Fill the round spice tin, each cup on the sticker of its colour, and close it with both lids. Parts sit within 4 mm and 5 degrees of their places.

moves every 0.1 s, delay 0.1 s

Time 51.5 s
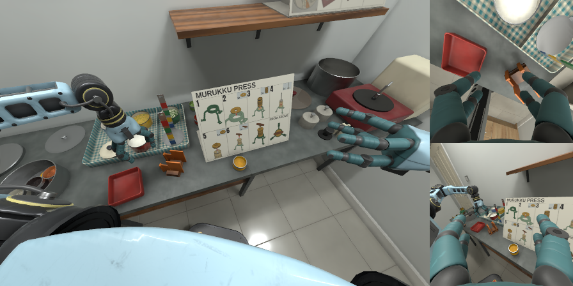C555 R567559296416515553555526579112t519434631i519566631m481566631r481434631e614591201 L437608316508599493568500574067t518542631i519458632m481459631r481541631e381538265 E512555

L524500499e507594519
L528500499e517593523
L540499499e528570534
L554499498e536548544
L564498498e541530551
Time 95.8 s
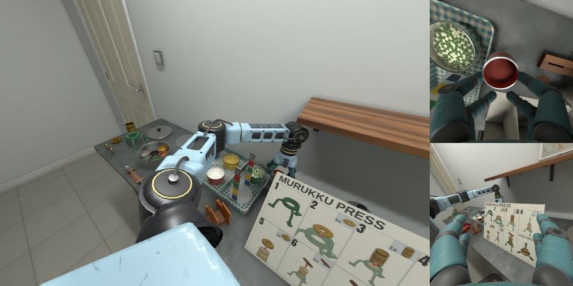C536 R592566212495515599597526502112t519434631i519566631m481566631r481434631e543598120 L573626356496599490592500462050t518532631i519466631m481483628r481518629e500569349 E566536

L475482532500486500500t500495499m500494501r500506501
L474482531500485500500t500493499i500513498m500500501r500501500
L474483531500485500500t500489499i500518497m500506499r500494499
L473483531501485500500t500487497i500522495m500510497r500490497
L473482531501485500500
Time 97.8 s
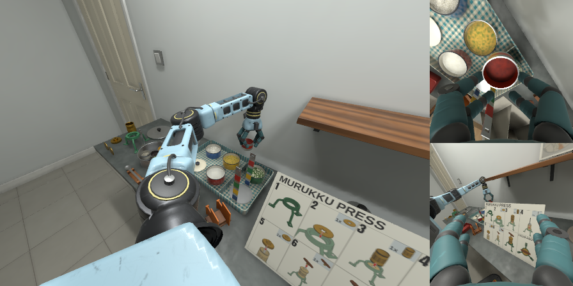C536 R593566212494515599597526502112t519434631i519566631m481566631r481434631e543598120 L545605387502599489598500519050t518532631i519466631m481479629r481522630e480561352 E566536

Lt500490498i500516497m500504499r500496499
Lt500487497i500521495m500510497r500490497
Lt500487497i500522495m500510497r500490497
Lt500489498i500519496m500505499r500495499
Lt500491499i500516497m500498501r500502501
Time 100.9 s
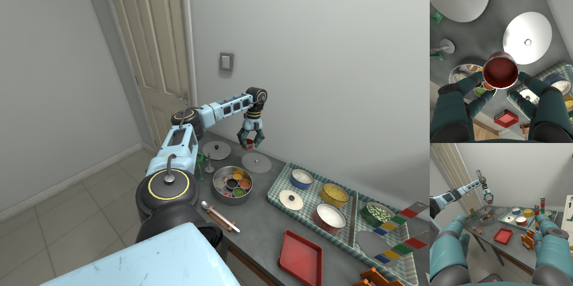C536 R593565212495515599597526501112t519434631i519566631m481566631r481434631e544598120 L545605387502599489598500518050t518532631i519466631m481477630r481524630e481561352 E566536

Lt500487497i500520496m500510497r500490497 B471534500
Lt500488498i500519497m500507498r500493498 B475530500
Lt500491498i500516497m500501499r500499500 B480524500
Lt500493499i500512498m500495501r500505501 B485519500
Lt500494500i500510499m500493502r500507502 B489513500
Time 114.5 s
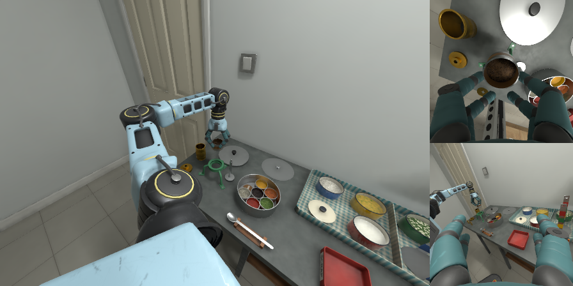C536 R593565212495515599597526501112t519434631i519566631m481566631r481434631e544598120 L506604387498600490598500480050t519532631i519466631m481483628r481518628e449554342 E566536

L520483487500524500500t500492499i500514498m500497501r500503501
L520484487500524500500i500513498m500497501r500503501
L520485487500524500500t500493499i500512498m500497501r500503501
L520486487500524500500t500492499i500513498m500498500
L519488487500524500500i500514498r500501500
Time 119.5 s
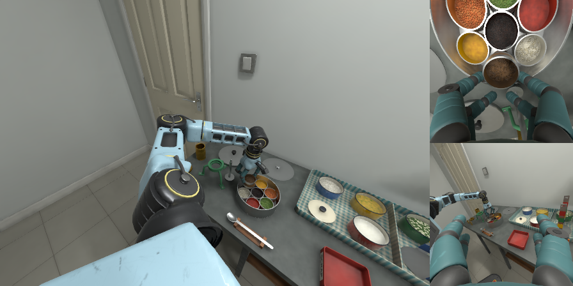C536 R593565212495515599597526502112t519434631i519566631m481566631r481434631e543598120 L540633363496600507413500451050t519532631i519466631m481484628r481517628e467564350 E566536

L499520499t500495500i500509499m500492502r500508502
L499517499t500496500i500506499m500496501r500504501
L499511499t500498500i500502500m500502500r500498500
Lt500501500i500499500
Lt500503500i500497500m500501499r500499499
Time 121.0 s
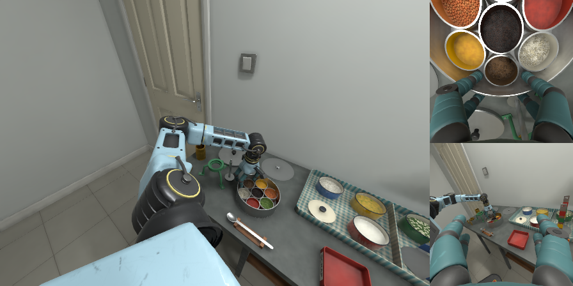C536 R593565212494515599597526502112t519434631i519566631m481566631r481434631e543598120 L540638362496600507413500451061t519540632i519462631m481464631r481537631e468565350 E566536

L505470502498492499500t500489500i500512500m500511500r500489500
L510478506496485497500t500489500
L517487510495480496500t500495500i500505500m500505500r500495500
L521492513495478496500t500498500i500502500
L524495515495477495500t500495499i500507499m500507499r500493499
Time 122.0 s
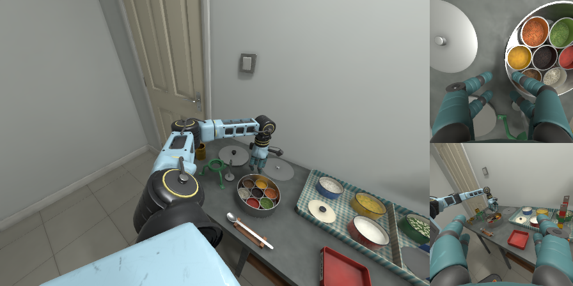C536 R593565212495515599597526501112t519434631i519566631m481566631r481434631e543598120 L556627371507600495448499415031t519525631i519477631m481477631r481523631e478569351 E566536

L528500516498477493500
L528500516499477493500
L528500516499477492500
L528499516500477492500
L528500516500478492500
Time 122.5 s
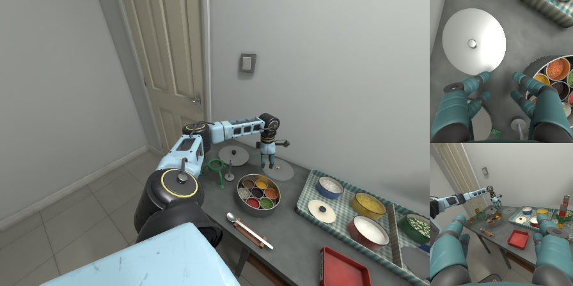C536 R593565212495515599597526501112t519434631i519566631m481566631r481434631e543598120 L568627378518598496480500402035t518526631i519475631m481474631r481525631e487572351 E566536

L528500516500477492500
L527502516501477492500
L527503516502477492500
L526505515502477493500
L526506514502477493500
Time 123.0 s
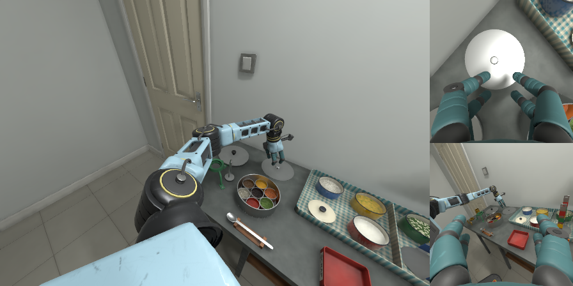C536 R593565212495515599597526501112t519434631i519566631m481566631r481434631e543598120 L581628386529596504513500401035t518526631i519475631m481474631r481525631e495574349 E566536

L525509513503477493500
L524511513504478492500
L521512511504479493500
L518512510504481494500
L513510507503486496500
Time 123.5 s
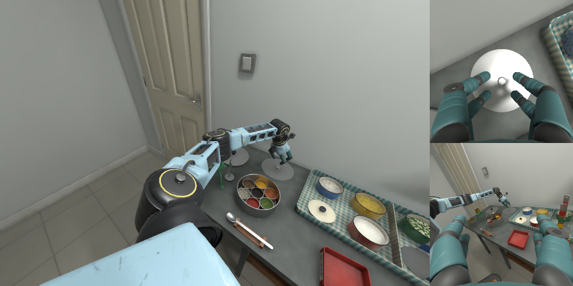C536 R593565212495515599597526501112t519434631i519566631m481566631r481434631e543598120 L591633392534592517545500411035t518526631i519474631m481474631r481525631e504577346 E566536

L509508504503491497500
L504504502502495498500
hold
hold
hold
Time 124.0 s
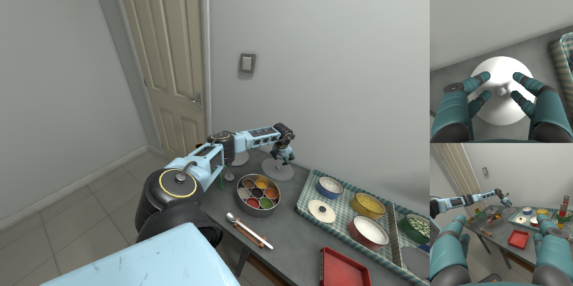C536 R592565212494515599597526502112t519434631i519566631m481566631r481434631e543598120 L594635393535591523555500416035t518526631i519474631m481474631r481525631e507578344 E566536

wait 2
L499504499
L499510498
L499518498
L499523498
L499522498
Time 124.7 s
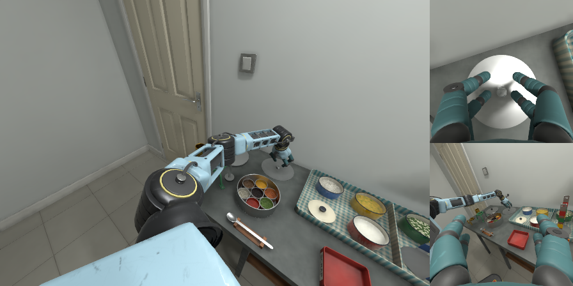C536 R593565212495515599597526502112t519434631i519566631m481566631r481434631e543598120 L594639393535591523555500416035t518526631i519474631m481474631r481525631e508579344 E566536

L499518499
L499510499
hold
hold
Lt501494500i500506500m500505500r500495500
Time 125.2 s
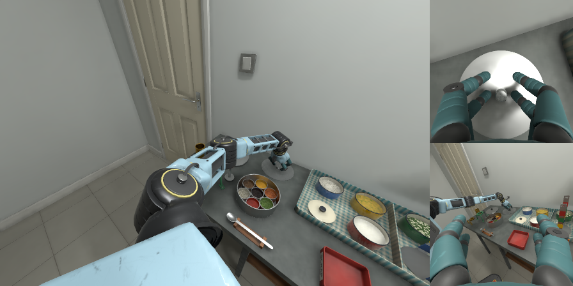C536 R592565212494515599597526502112t519434631i519566631m481566631r481434631e543598120 L594645393535591523555500416035t518526631i519474631m481474631r481525631e509582342 E566536

Lt501496499i500505499m500504499r500496499
Lt500486495i500522492m500521493r500479493
Lt500495500i500505500m500504500r500496500
Li500502502m500501502r500502502
Lt500500502i500497503m500495502r500505502
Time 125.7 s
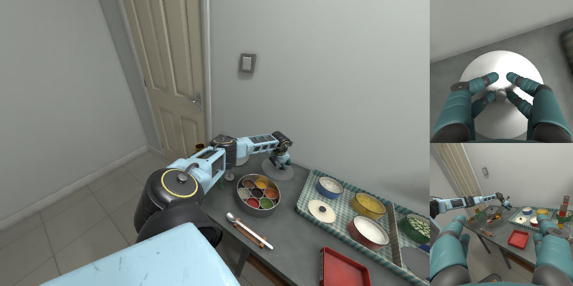C536 R592565212494515599597526502112t519434631i519566631m481566631r481434631e543598120 L594645393535591523555500416012t519516629i519487629m481482630r481517630e509582342 E566536

Lt500496499i500506498m500508498r500492498
Lt500482492i500527486m500528487r500471487
Lt500473484i500539472m500541473r500458473
Lt500480488i500529479m500538476r500462476
Lt500489494i500518489m500531483r500470483
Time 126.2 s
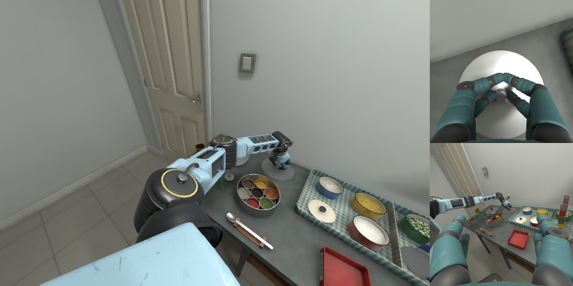C536 R592565212494515599597526502112t519434631i519566631m481566631r481434631e543598120 L594646393535591523555500416000t519507627i519498625m481484630r481515630e509582342 E566536

Lt500495498i500509495m500523490r500478490
Lt500502501i500500499m500514495r500487495
Lt500508503i500491503m500504499r500497499
Lt500508503i500489504m500503500r500498500
Lt500503501i500495502m500507498r500494498
Lt500493497i500509496m500517493r500483493
L499497500t500484493i500522488m500528486r500472486
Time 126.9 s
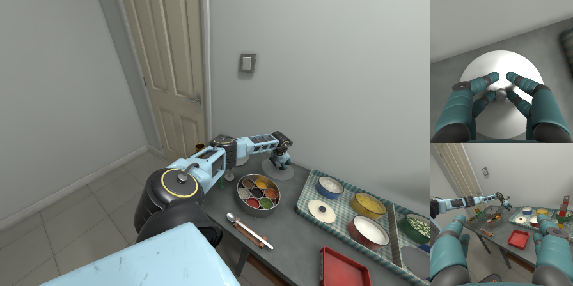C536 R593565212494515599597526502112t519434631i519566631m481566631r481434631e543598120 L594645393535591524555500416010t519515630i519489629m481483631r481517631e509582343 E566536

L499492499t500484492i500524486m500531483r500469483
L498482499t500491495i500513492m500527486r500474486
L497470497500498500500t500498499i500504498m500518492r500483492
L491461491499497500500t500505502i500494503m500508497r500492497
L483455482499496500500t500508503i500489504m500502499r500498499
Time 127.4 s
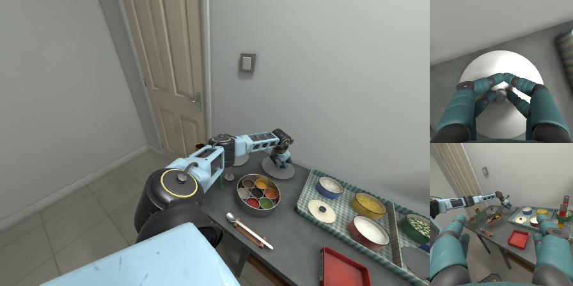C536 R592565212494515599597526502112t519434631i519566631m481566631r481434631e543598120 L594641393535591524555500417000t519509627i519497625m481484631r481515630e507580344 E566536

L473460471499495500500i500490504
L465471461500495500500t500498499i500502499m500512496r500488496e450484514
L459483455499495500500t500487494i500517491m500524489r500477489e449484511
L456493452499496501500t500479489i500529481m500535479r500466479
L455497451499496501500t500484492i500523485
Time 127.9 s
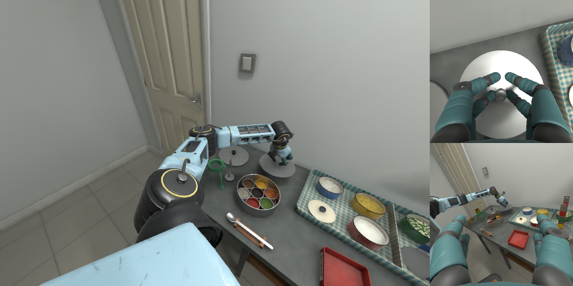C536 R592565212494515599597526502112t519434631i519566631m481566631r481434631e543598120 L584626381534590527561500421000t519510628i519495626m481484631r481516630e490574350 E566536

L456499450499496501500t500492496i500512493m500527486r500474486
L456500450498496501500t500499499i500503498m500518492r500483492
L456500451498496501500t500505502i500494502m500508497r500492497
L458500454498496501500t500509504i500488505m500502500r500498500
L462499458499497501500t500507503i500490504m500502499
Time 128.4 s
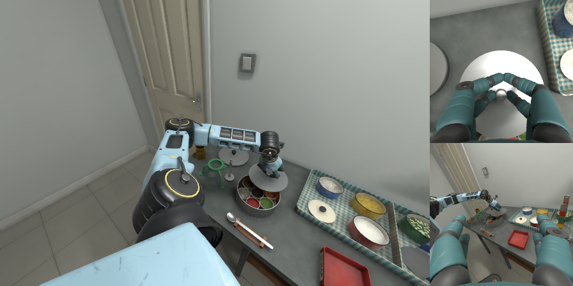C536 R593565212494515599597526502112t519434631i519566631m481566631r481434631e543598120 L565625361532590528566500425000t519510627i519496625m481484630r481516630e471567350 E566536

L469500466499497501500t500496498i500505498m500515494r500485494
L478500476t500483492i500522487m500528485r500471485
L487500485t500477488i500531479m500537477r500463476
L493500492t500485492i500522485m500535478r500465478
Lt500492496i500513492m500529485r500472485
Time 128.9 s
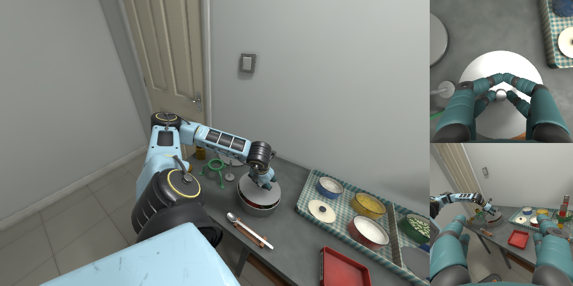C536 R593565213494515599597526502112t519434631i519566631m481566631r481434631e544598120 L553625348531591529568500427000t519508626i519498624m481484630r481515630e463561349 E566536

Lt500498499i500504498m500520491r500480491
Lt500504502i500495502m500511496r500490496
Lt500509504i500488505m500502500r500498500
L500500500t500508503m500502499r500498499
L500503500500500499500t500498499i500503499m500514495r500486495
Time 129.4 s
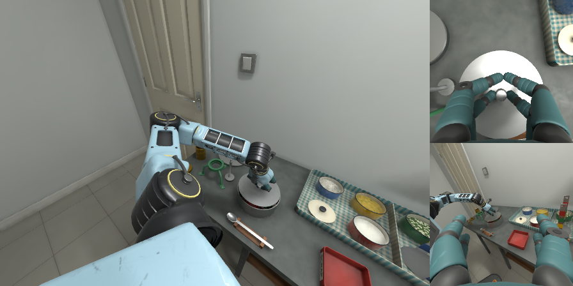C536 R593565212494515599597526502112t519434631i519566631m481566631r481434631e544598120 L553625347531591528568500427002t519512629i519493626m481483631r481516631e462561349 E566536

L499507499501500498500t500485493i500520489m500527487r500473487
L499511499t500477488i500531479m500537477r500463477
L499513499t500484491i500523484m500535478r500465477
L499514499t500492496i500513493m500528485r500472485
L499514499t500498499i500504498m500520491r500481491
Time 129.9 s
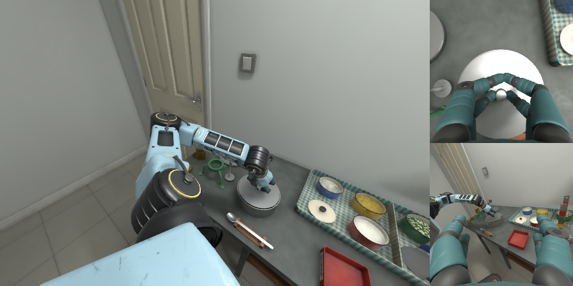C536 R593565212494515599597526502112t519434631i519566631m481566631r481434631e544598120 L553629347532590529568499427000t519508626i519498624m481484630r481515630e463562349 E566536

L499512500t500504502i500495502m500510496r500490496
L499510500t500509504i500487505m500502499r500498499
L499506499t500508503
L499503499t500498499i500503499m500514495r500486495
Lt500485493i500520489m500527487r500474487
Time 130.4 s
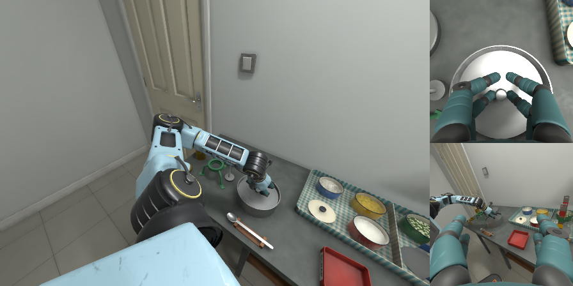C536 R593565212494515599597526502112t519434631i519566631m481566631r481434631e544598120 L553634347532590529568499427011t519516630i519489628m481482631r481517631e464563349 E566536

Lt500476487i500533478m500538476r500463476
Lt500482490i500525482
Lt500490495i500514491m500530483r500470483
Lt500493496i500510493m500527485r500473485
Lt500503501i500497501m500515494r500486494
Lt500514504i500481506m500499500r500502500
Lt500518505i500475507m500493501r500508501
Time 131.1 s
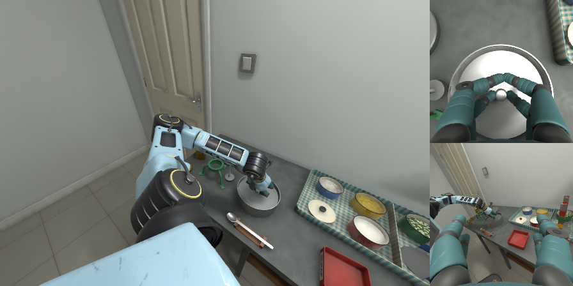C536 R593565212494515599597526502112t519434631i519566631m481566631r481434631e544598120 L553634347532590529568499427000t519509627i519497624m481484630r481515630e464563349 E566536

Lt500514503i500480505m500492501r500508501
Lt500506501i500490502m500493501r500507501
Lt500501500m500497500r500503500
Lt500499500
Li500501500m500501500r500499500
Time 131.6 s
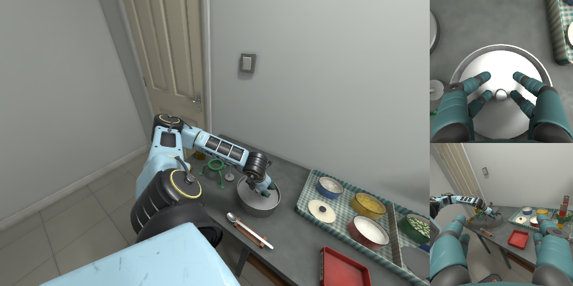C536 R593565212494515599597526502112t519434631i519566631m481566631r481434631e544598120 L553634347532590529568499427034t519525631i519475631m481476631r481524631e464563349 E566536

Lt500498500
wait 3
L499494500t500499500i500501500
L499488501
L498481507499498500500
L497478517499495501500t500506500i500494500m500494500r500506500
L495482534498489502500t500507500m500493500r500507500
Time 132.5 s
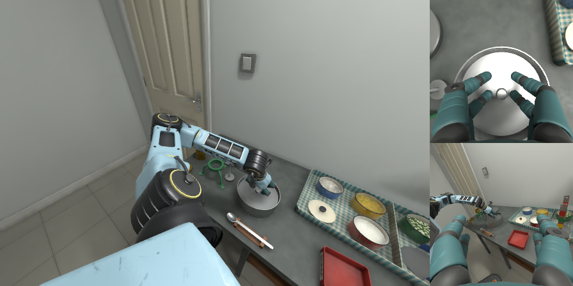C536 R593565212494515599597526502112t519434631i519566631m481566631r481434631e544598120 L552631348532590529569499427030t519523631i519477631m481477631r481523631e463562349 E566536

L494488550497484503500
L493494561496481503500i500497500
L491496565495480503500
L489497566496480503500
L487498566496480503500
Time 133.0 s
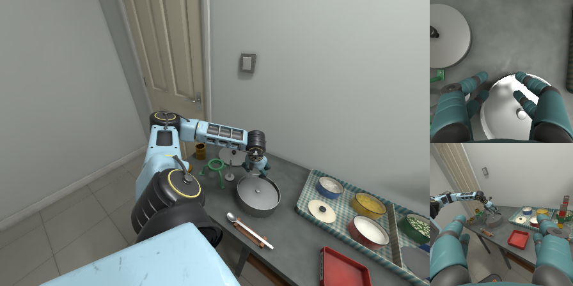C536 R593565212495515599597526501112t519434631i519566631m481566631r481434631e544598120 L550626368522593530583499444043t519530631i519470631m481470631r481530631e463561349 E566536

L484501565497482503500
L479505563497485502500
L473510560498489501500
L469513557499492501500
L468515550500494501500
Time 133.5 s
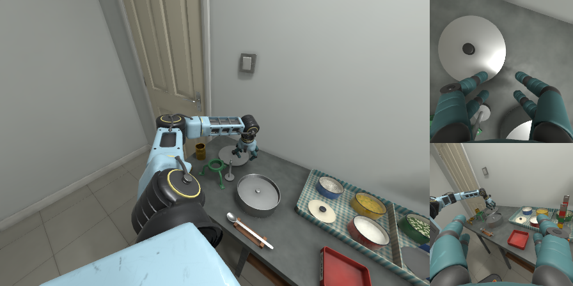C536 R593565212495515599597526501112t519434631i519566631m481566631r481434631e543598120 L543628395511595528594499466043t519530631i519470631m481470631r481530631e467564350 E566536

L470514542
L476512530
L482508519
L490504510
hold
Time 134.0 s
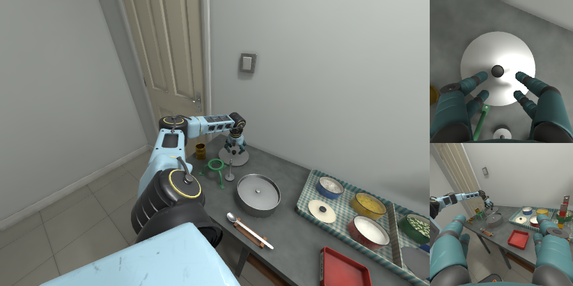C536 R593565212495515599597526501112t519434631i519566631m481566631r481434631e544598120 L532633412509596527596499471043t519530631i519470631m481470631r481530631e468566350 E566536

hold
hold
L500504498
L500510498
L500518498
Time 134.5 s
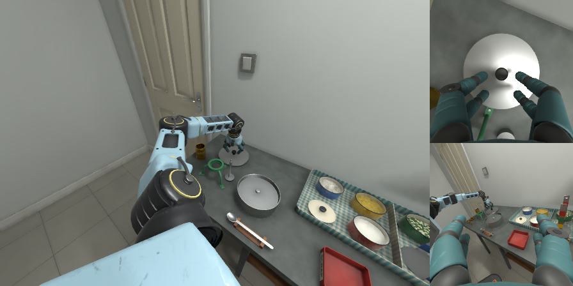C536 R593565212494515599597526502112t519434631i519566631m481566631r481434631e544598120 L531635413509596528596500471043t519530631i519470631m481470631r481530631e468566350 E566536

L500523498
L500522498
L499517498
L499510499
L499504499
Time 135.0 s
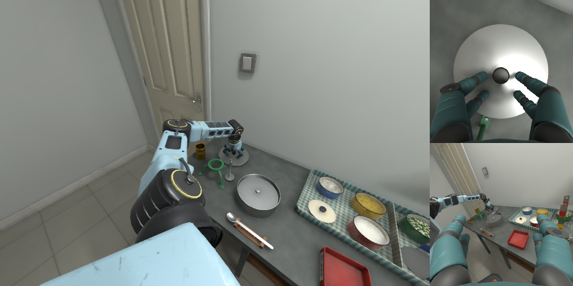C536 R593565212494515599597526501112t519434631i519566631m481566631r481434631e544598120 L531643413509596528596500471043t519530631i519470631m481470631r481530631e470568350 E566536

hold
Lt500494500i500506500m500506500r500494500
Lt500488500i500512500m500512500r500488500
Lt500488500i500512500r500488500
Lt500495500i500505500m500511500r500494500
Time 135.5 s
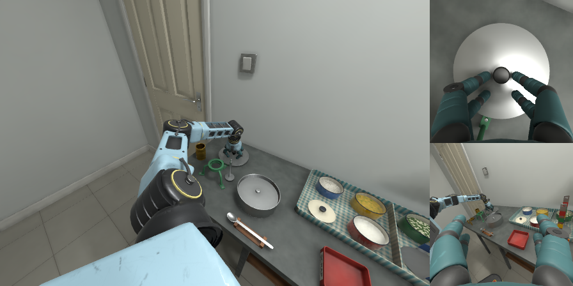C536 R593565213494515599597526502112t519434631i519566631m481566631r481434631e544598120 L531643413508596528596500471028t519522631i519477631m481475631r481524631e470569350 E566536

Li500499500m500505500r500494500
Lt500493498i500510497m500507498r500491497
Lt500481492i500528487m500523489r500474488
Lt500472485i500541476m500536478r500464478
Lt500474487i500538478m500529482r500472482
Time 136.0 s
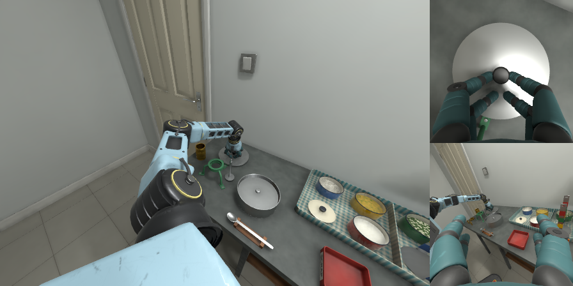C536 R593565213494515599597526502112t519434631i519566631m481566631r481434631e544598120 L531644413509596528596500471021t519518630i519480631m481493626r481506626e470569350 E566536

Lt500478490i500534482m500518490r500483490
Lt500480491i500532484m500515492r500486492
Lt500481492i500530485m500514493r500487493
Lt500482493i500529487m500512494r500488494
Lt500483493i500528487m500511494r500489494
Lt500484494i500527488r500490495
L499497500t500485494i500525489m500509495r500492495
L499493500m500509496r500492496
L503485499i500524490m500508496
L509477497t500490497i500517494m500501500r500499500
